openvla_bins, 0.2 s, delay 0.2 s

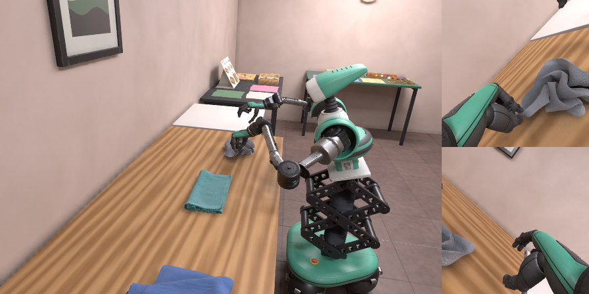R 144 -173 1957, -54 79 31, -84 -48 -25, 60, tips 15 9 124, 24 84 125, 6 84 125, -10 40 66, -21 39 60. L 84 8 1719, -21 86 46, 84 40 -36, 0, tips 15 -34 125, 24 -48 125, 2 -47 124, -10 -43 56, -22 -42 51. Base. Camera 1540, 3 -92 -39

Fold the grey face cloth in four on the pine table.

128 128 128 128 128 128 159 128 128 128 128 128 128 128 128 128 128 128 128 128 128 128 127 123 117 132 123 131 0 128 128 128 128 128 128 128 128 128 128 128 128 128 128 128 128 128 128
